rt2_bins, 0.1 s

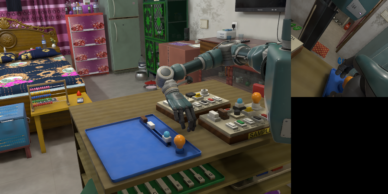R 360 -174 74, -16 18 -97, -64 73 24, 38, tips 15 20 125, 24 73 125, 6 73 125, -10 40 66, -22 39 60. Base. Camera 190 749 528, 32 -89 -33, -95 -32 -6

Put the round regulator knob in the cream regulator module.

0 128 130 125 129 128 137 154 128 128 128 128 128 128 128 128 128 128 128 128 128 128 128 128 128 128
